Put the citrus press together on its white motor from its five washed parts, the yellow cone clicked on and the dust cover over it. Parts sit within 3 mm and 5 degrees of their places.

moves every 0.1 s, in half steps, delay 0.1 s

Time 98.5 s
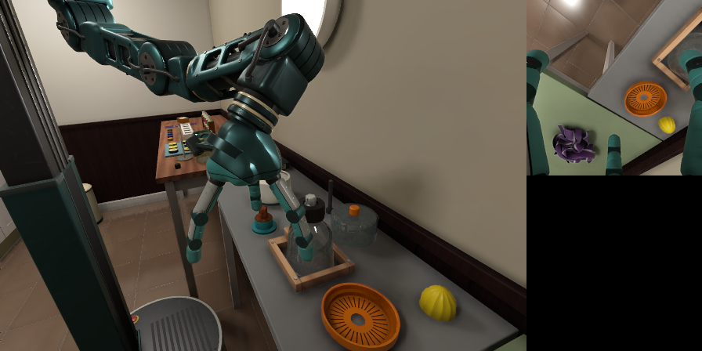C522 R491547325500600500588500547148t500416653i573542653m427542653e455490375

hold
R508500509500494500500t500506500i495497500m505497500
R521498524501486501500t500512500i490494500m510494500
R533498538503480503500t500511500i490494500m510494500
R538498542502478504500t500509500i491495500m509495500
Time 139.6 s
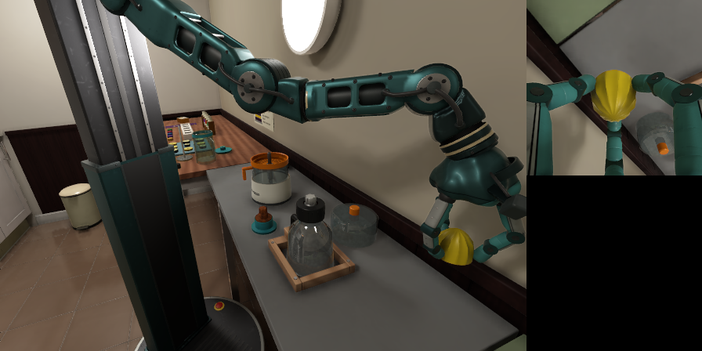C522 R569561331500600500425500566047t500468652i527515652m472516652e497499372

R500462500e501456499
R500472500e503458500
R499486499e501476499
hold
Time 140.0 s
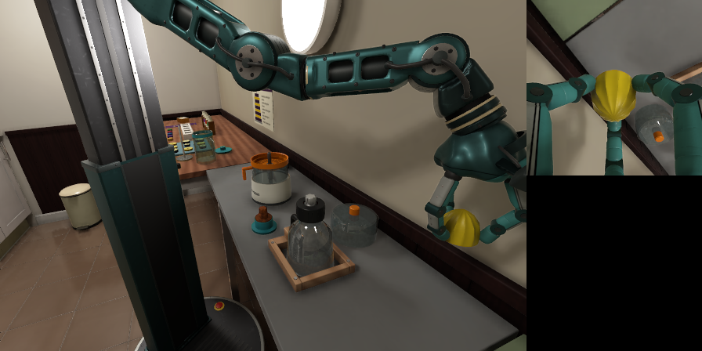C522 R569553331500600500425500566047t500468652i527515652m472516652e497489372

R500500500
hold
hold
R499496501
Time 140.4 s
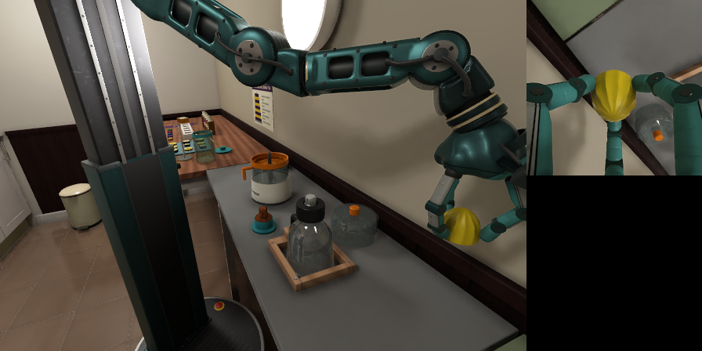C522 R569553331500600500425500566047t500468652i527515652m472516652e497489372

R495486509
R487478521
R471478544
R456480568
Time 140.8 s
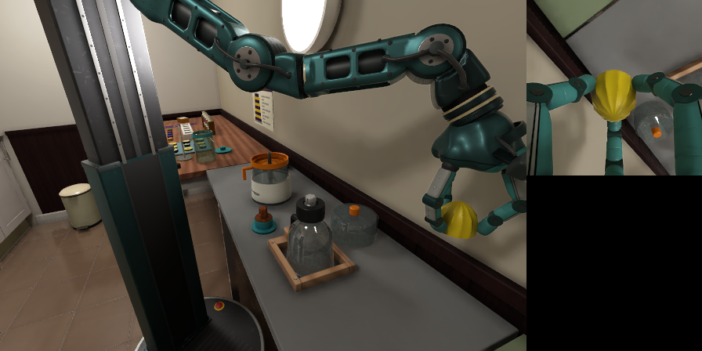C522 R568550333500600500425500566047t500468652i527515652m472516652e495492373

R447484584499496501500
R443488591500494503500
R443494594501492501500
R442498593501492501500
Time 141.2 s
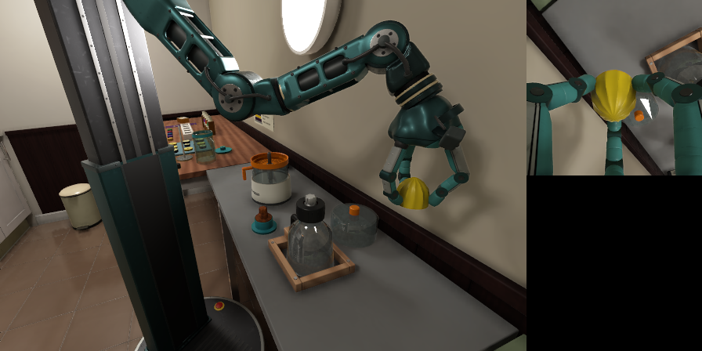C522 R558546350500600499424501564047t500468652i527515652m472516652e484506384

R443500591501490501500
R443500591501490501500i482490492
R442502593501490501500
R443502594500490503500
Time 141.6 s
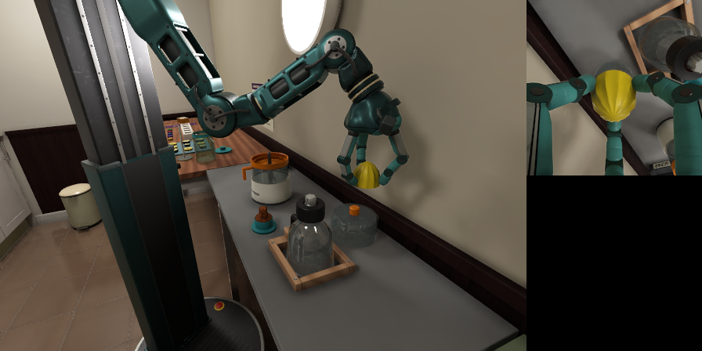C522 R545546370501600500419501559047t500468652i527515652m472516652e472516394

R443500594500490503500
R442500593501490501500
R443502591501490501500
R443502591501490501500
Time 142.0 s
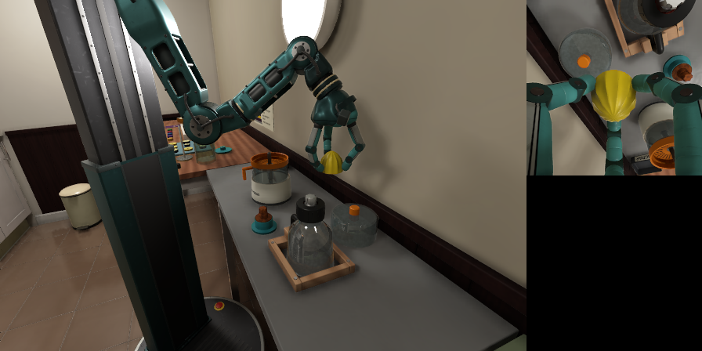C522 R532546391500600499415501553047t500468652i527515652m472516652e460521402

R445500593501490501500
R445500593501488501500
R443500591501488501500
R443500591501490501500
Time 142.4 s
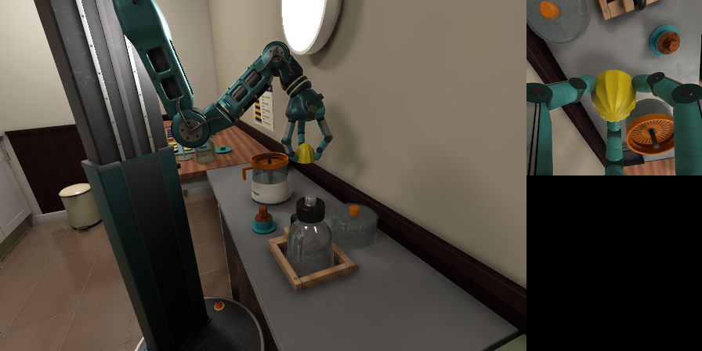C522 R520546411500600500411501546047t500468652i527515652m472516652e450524406

R443502591501492501500
R443504591501492501500
R446506588501492501500
R450508584
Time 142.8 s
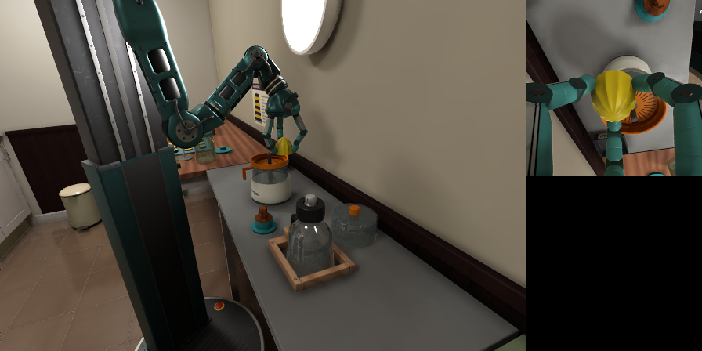C522 R507547431500600500408500539047t500468652i527515652m472516652e444525409

R461512565
R476512543
R487508521
hold
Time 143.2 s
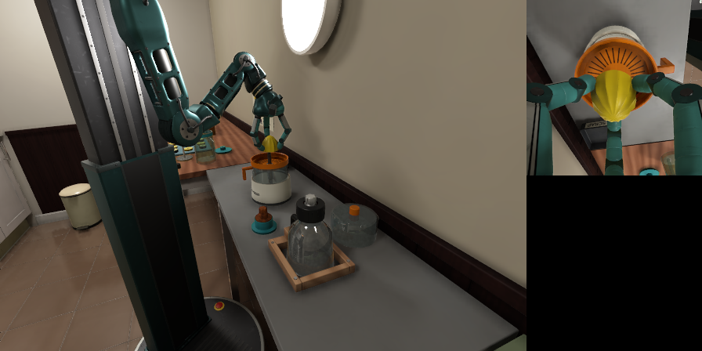C522 R499549445500600500407500538047t500468652i527515652m472516652e442525411

hold
R501498499500498500500
hold
hold
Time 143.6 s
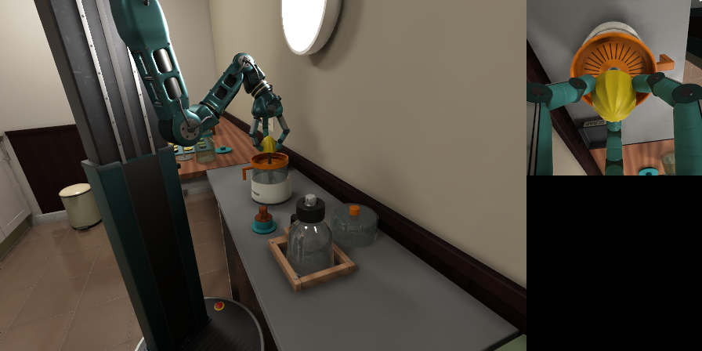C522 R498549446500600500407500537047t500468652i527515652m472516652e442525412

R499506501503500500500
R499512501m518488492
R499516499m518488492
R499516499m518488492
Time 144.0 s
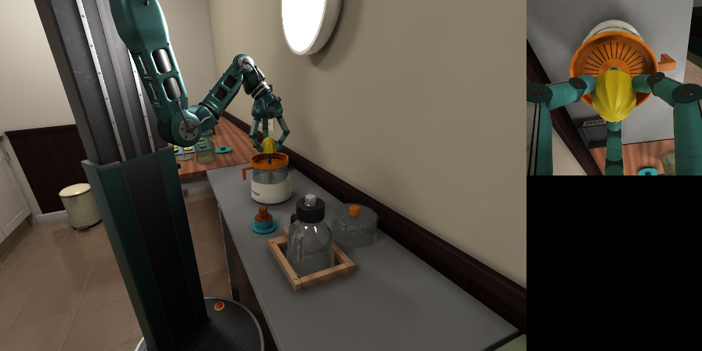C522 R498551446500600501407500537047t500468652i527515652m472516652e442525411

R500520500m518488492
R500526500m518488492
R500526500m518488492
R500522500m518488492
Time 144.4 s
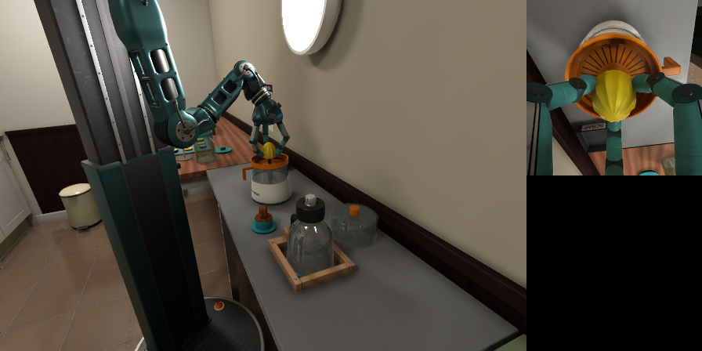C522 R498555446500600501407500537047t500468652i527515652m472516652e440525409

R500518500m518488492
R499516499m518488493
R497518500t500515495i481490493m518488493
R499522501t500516495i480489492m519487492
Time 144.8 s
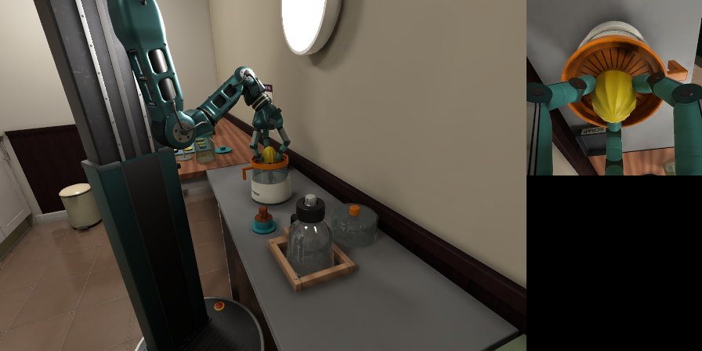C522 R498558446501600501407500537046t500468651i527515651m472516651e439525408

R499524501i479488491m521488491
Rt500516494
R497514500m521488491
R497504500t500517494i478487491m522487491
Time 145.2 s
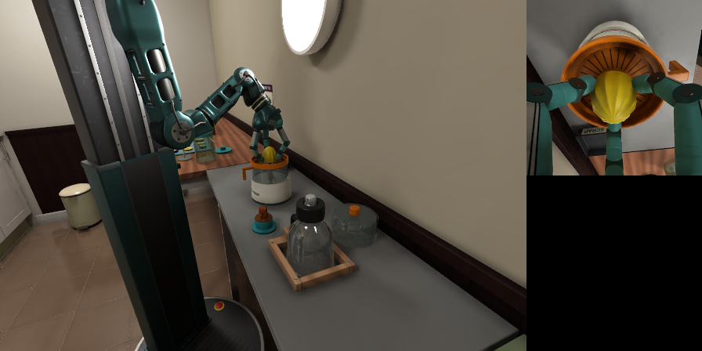C522 R498559446501600502407501537046t500468651i527515651m473516651e439525408

R499496501t500518494i477487490m523487490
R499488501t500519493i476486489m524486489
R499488499t500518493i477487489
Rt500517494i477487490m523487490
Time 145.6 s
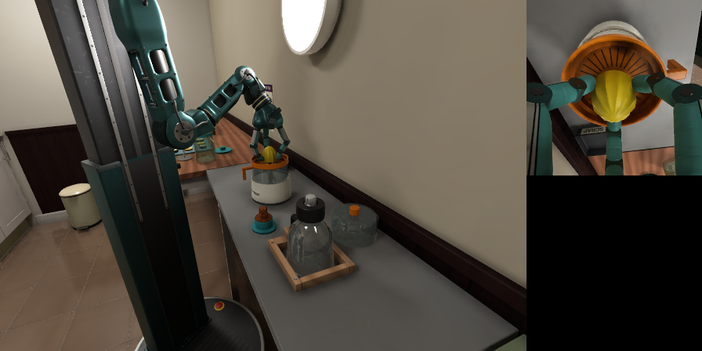C522 R498558447500600501407500537046t500468651i527515651m472516651e439525409

hold
Ri478488490m522487490
Rt500512496i484491493m517490493
R500504500t500504499i494497498m506497498
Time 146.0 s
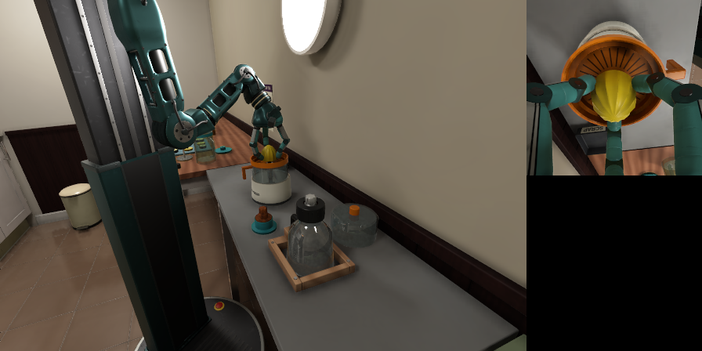C522 R498557446500600501407500537046t500468651i527515652m472516652e439525409

R500508500t500499500i501500500m499500500
Rt500499500
R500496500t500498500i501501500m499501500
R500476500t500498500i502501500m498501500
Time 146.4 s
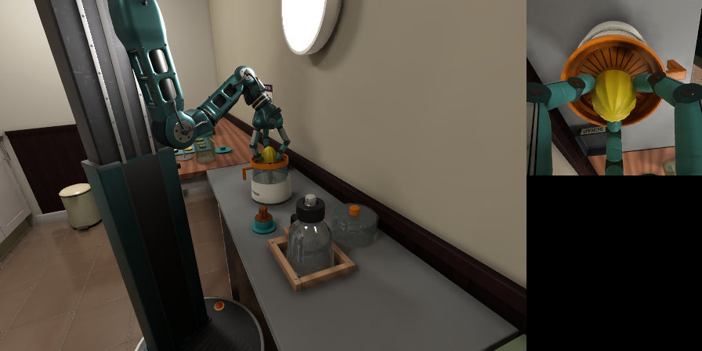C522 R498558446500600501407500537050t500466652i528516652m471517652e439525408

R503456497t500498500
R515444484i503502500m498501500
R529444467t500498500m498501500
R548464446i502501500
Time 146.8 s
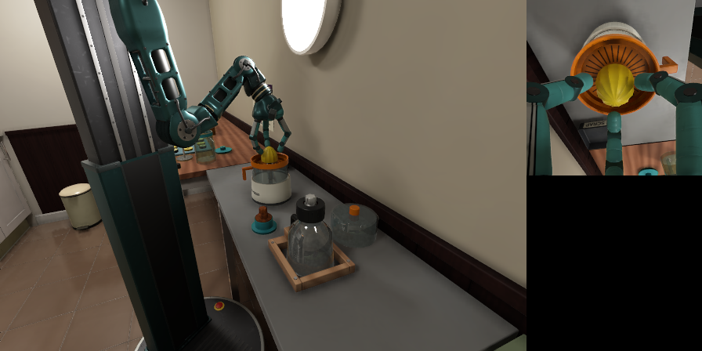C522 R499550445500600501407500537055t500464652i530517652m469518652e442525411

R564486428
R572506419t500499501
R572520419i501501501
R570532421
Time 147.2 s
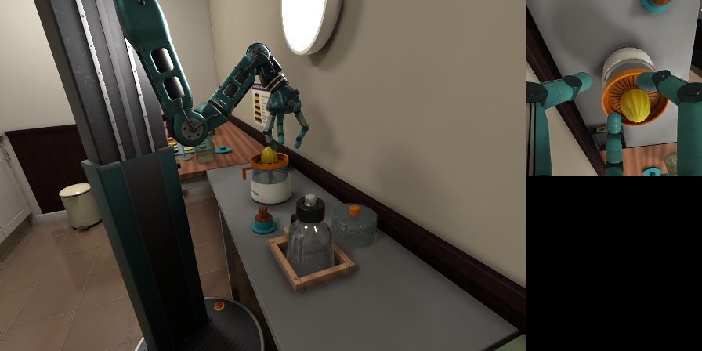C522 R512545431500600502407499537058t500462652i532519652m468519652e448524410

R570536421
R569538422499498499500
R569540422
R569542422
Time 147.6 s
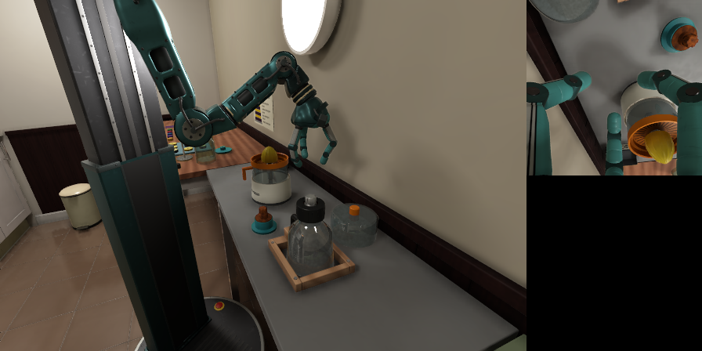C522 R527553413499600501407499536059t500462653i533519653m468519652e453523406

R569542422499500499500
R568542427
R563542433
R546538448
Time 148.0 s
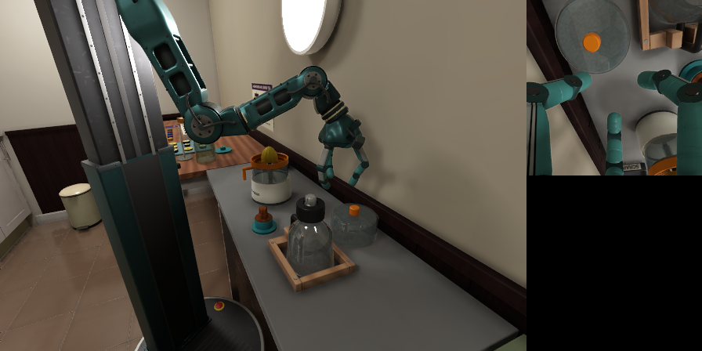C522 R542562396499600501407498536059t500462653i533519653m468519652e463521402

R531532466
R516518485
R504506498
R499500501499500499500
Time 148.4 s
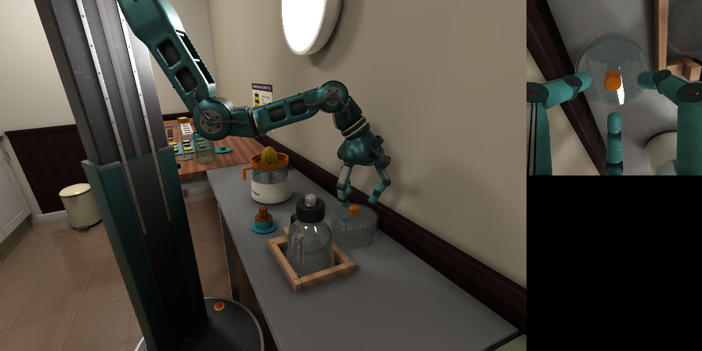C522 R550568387499600501407499536059t500462653i533519653m468519652e468518399

hold
R499502501t500504500i497498500m502499501
R500514503499500499500t500509500i492495500m506496501
R500524503t500513500i489494500m510494501
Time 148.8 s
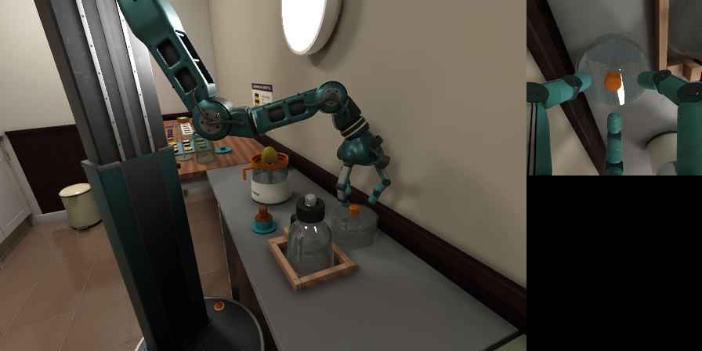C522 R550568388500600500407500536058t500463653i533519653m468519652e468518399

R500528503t500513500i489493500m511494500
R500526500t500513500i488493500m512493500
R500522500t500505499i494497498m506497498
R500516500t500515493i481489490m519489490
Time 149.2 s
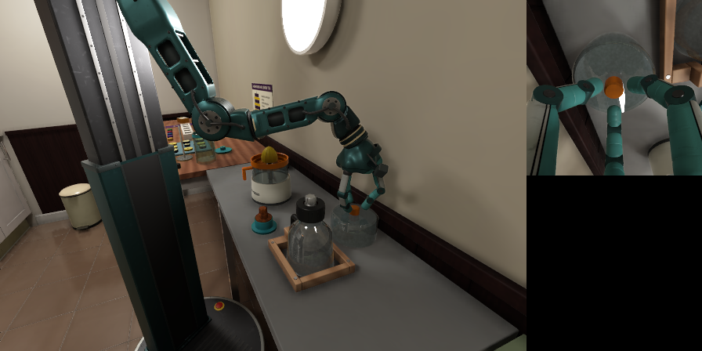C522 R550574388500600499407500536030t500478653i520512653m479512653e467519400

R500510500t500501500i497498500m504498500
R500506500t500505499i494497499m505497499
Rt500511496i486492493m513493494
Rt500518490i477487485m522488486
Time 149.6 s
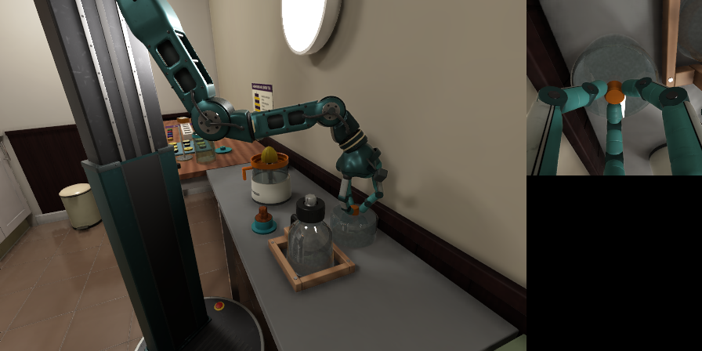C522 R550575388500600499407501536020t500482652i516509652m484509652e467519400

R500506500500500500500t500518490
Rt500516491i480488487m520489488
Rt500515492i481489488m518489489
hold
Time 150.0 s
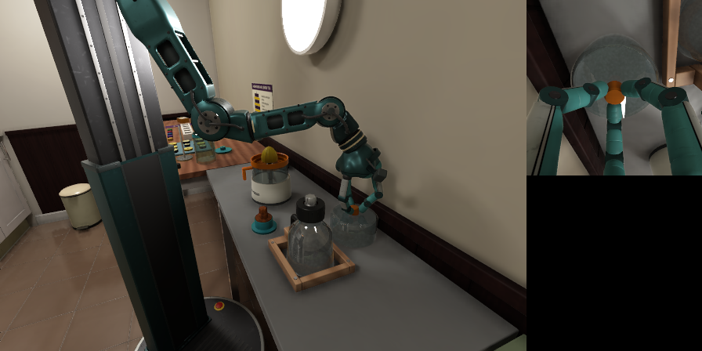C522 R550576388501600499407501536018t500483651i515509651m485509651e467519400

R500502500
R499490501
R496472504t500516492i480488488m519489489
R483448519500498500500t500511495i486492492m513493493
R468432536500494500500
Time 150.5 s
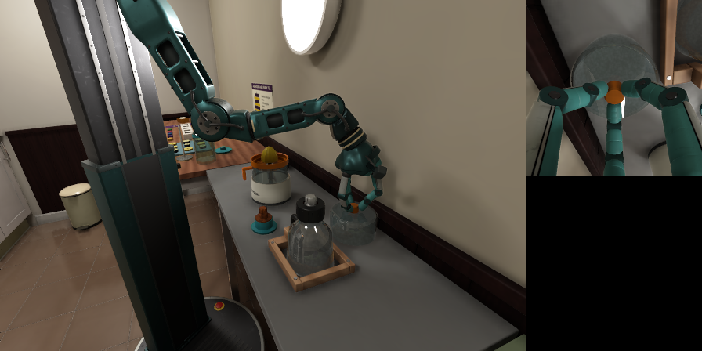C522 R549573388500600499407501536018t500483651i515509651m485509651e467519400

R455428551500490500500t500513494i484490491m515491492
R448428558500486500500t500514493i482489489m517490490
R444432563500482503500t500516492i480488488m519489489
R443434564500480503500i481488488
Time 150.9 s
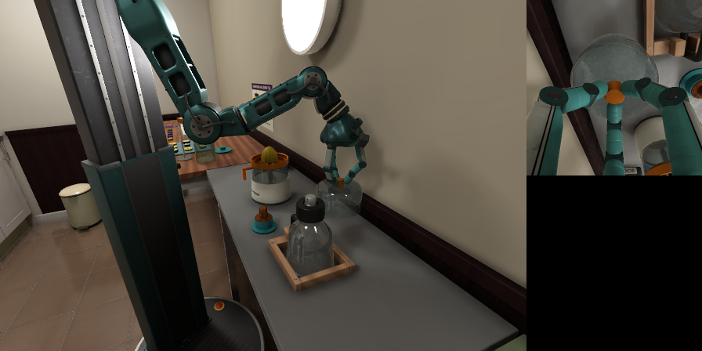C522 R540558398501600499404502530018t500483652i515509651m485509651e460521403

R443436564501480501500i481488488m518489489
R443436564501478501500
R443436564500478503500
R442436566500478503500
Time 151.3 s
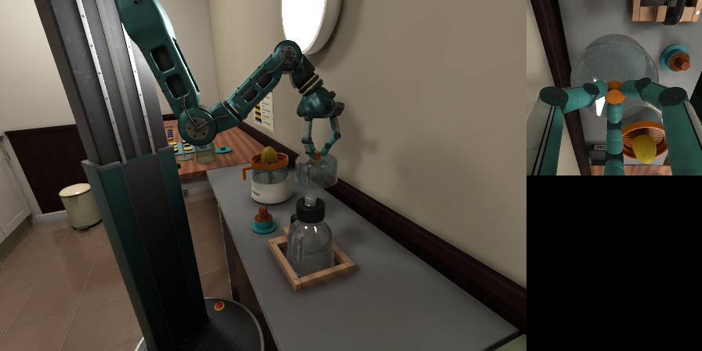C522 R528544412501600500401502514018t500483652i515509651m485509651e455523406

R440438567500478500500t500515493i481488489
R439438569501480499500
R436442569501480499500
R433452569503478497500i482488489m517490490
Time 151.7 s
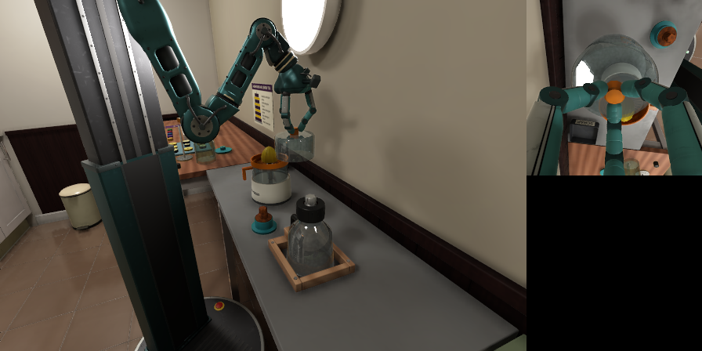C522 R515530427502600499400502499018t500483652i515509651m485509651e455522411

R436474566501478499500
R444500563501480501500t500514493i483489490m516490491
R459534549500484506500i483489490
R476558533500488506500i483489490
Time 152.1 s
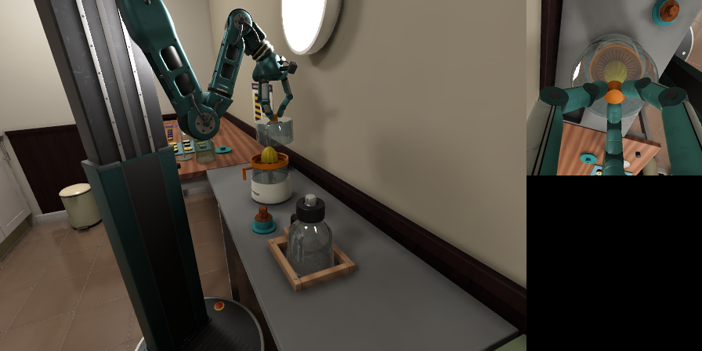C522 R501524441504600501402504483018t500483652i515509652m485509651e452522416

R490560518500494506500i483489490m516491491
R496548507499498504500i484489490
R500528503i484489490
Rt500509496i489492494m510494495
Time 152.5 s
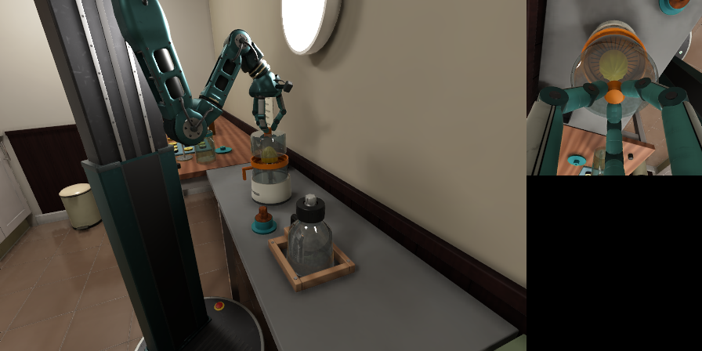C522 R498536446500600500403500477018t500483652i515509652m485509651e445524412

Ri489492494
Ri489492494
R500500500i489492494
R501504499i489492494
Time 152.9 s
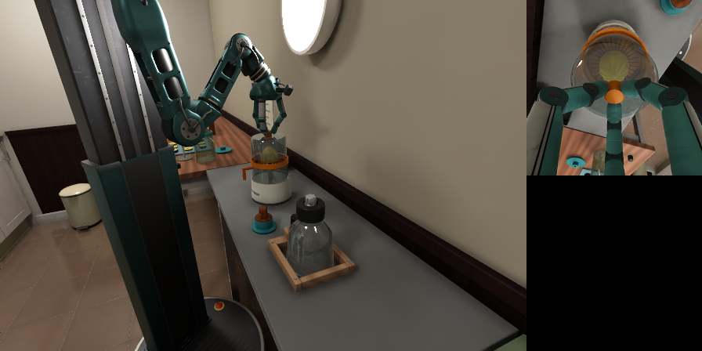C522 R498537446500600500403500477019t500483652i515509652m485509652e444525411

R500510500501500499500i489492494
R500514500i489492494
R500514500i490492494
R500516500i490492494
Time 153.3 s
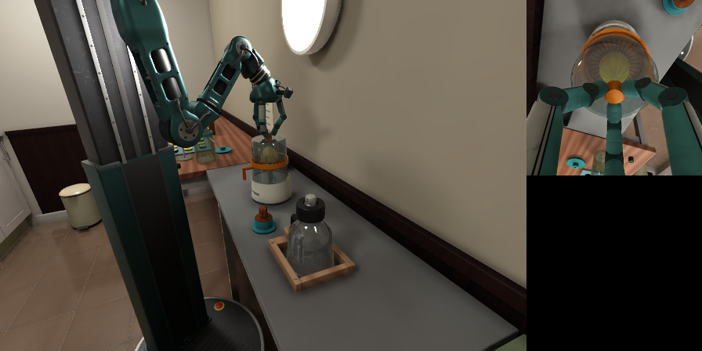C522 R498539446501600500403501477019t500483652i515509652m485509652e442525410

R500518500i490492494
R500512500i489492494
Ri489492494
Ri490492494
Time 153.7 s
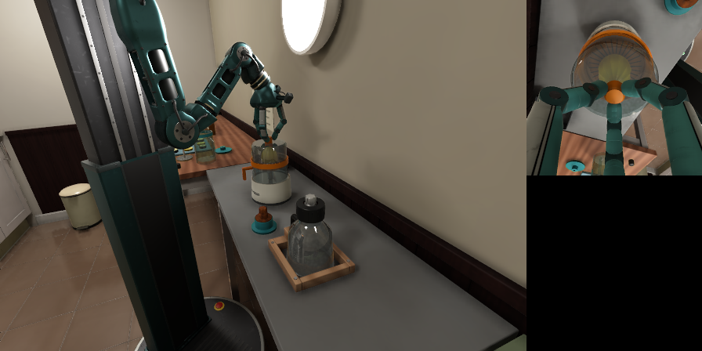C522 R498543446501600500403501477019t500483652i516509652m485509652e441525409

Ri490491494
Rt500507497i492493496m508495496
Rt500502499i497498499m503498499
R500498500t500499500i501500500m499500500
Rt500499500i501501500m499501500
R500498500t500498500i501501500m498501500
R500484500t500498500i502501500m498501500
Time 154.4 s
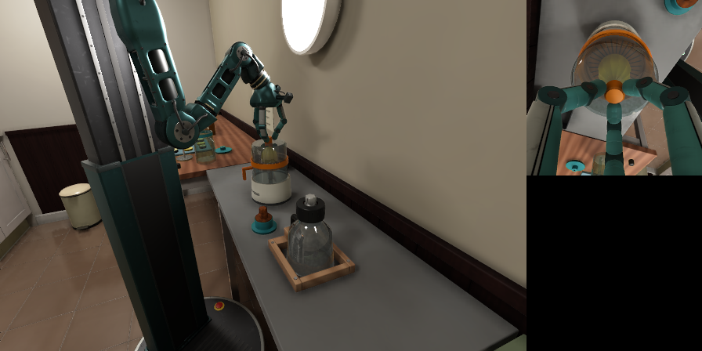C522 R498542446501600500403501477023t500481652i517510652m483510652e441525409

R501464499t500494500i505503500m495503500
R504448496500504500500t500492500i507504500m493504500
R512444489499510501500t500493500
R532456470499516501500i504502500
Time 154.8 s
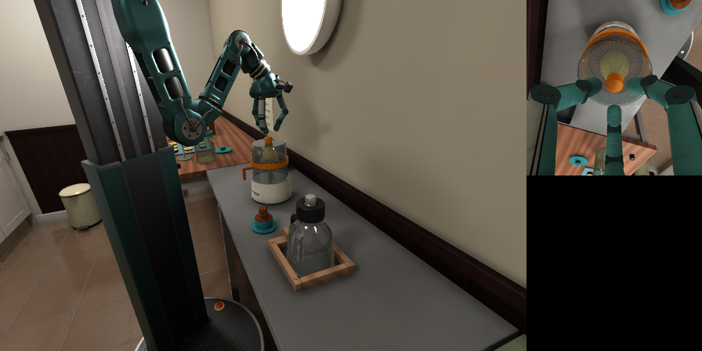C522 R499534446501600501402501479035t500474652i522513652m478513652e445524412

R553472446499520501500m498501500
R567484431500520500500t500499500
R568492429500520500500
R556496443500516500500
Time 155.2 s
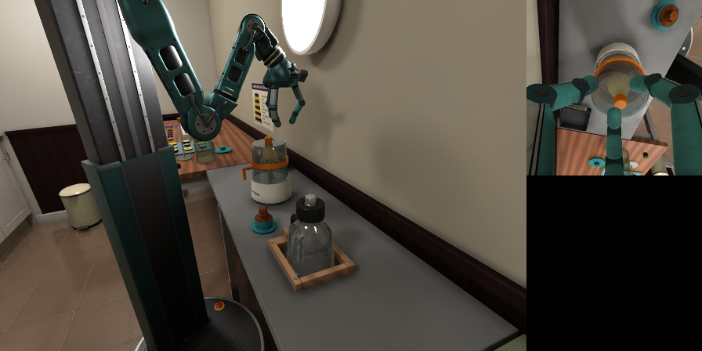C522 R511528434500600501400500494041t500471652i525514652m475514652e455522414

R541496459499512499500
R520498480499508499500
hold
hold
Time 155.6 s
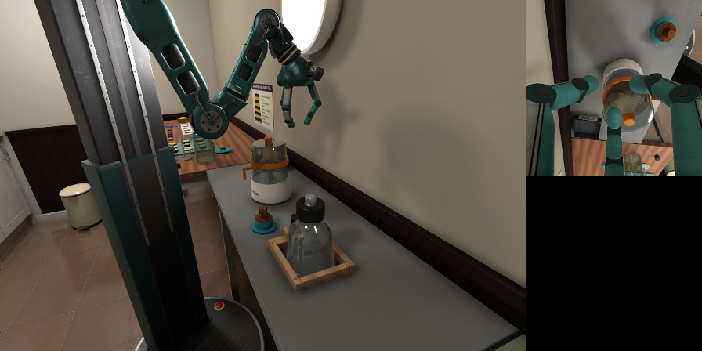C522 R518528426500600500400500502041t500471652i525514652m475514652e461521412

hold
hold
hold
hold
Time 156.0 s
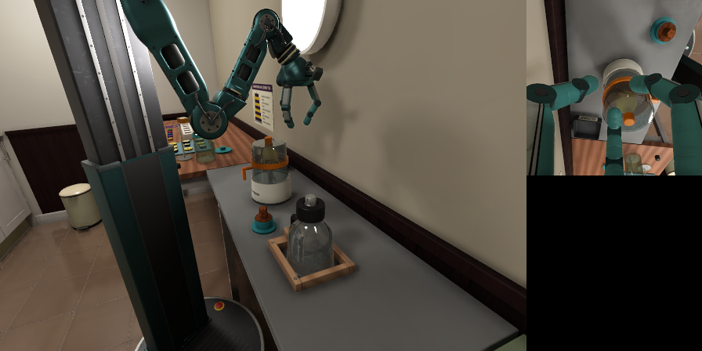C522 R518528427500600500400500502041t500471652i525514652m475514652e460521412

R500500500
hold
hold
hold
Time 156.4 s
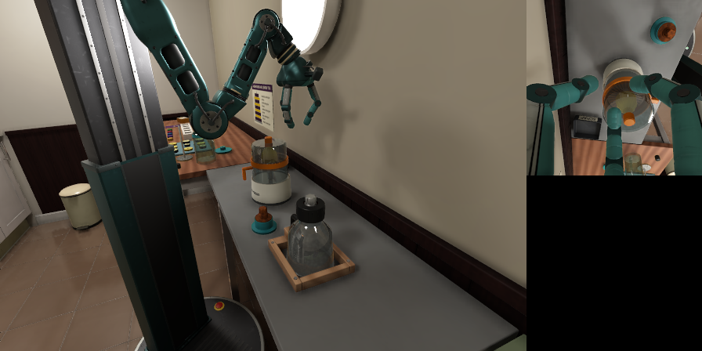C522 R518528427500600500400500502041t500471652i525514652m475514652e460521412

hold
hold
hold
hold
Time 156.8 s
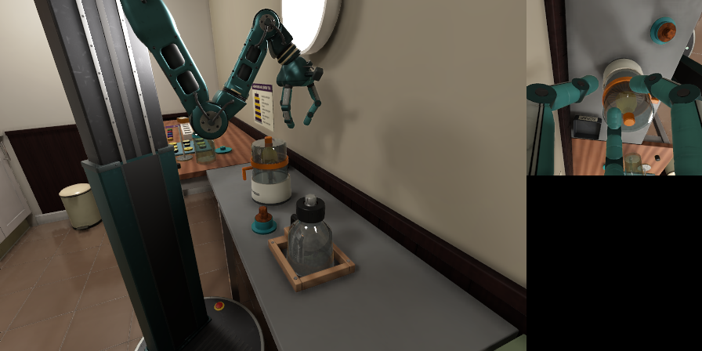C522 R518528426500600500400500502041t500471652i525514652m475514652e460521412

done
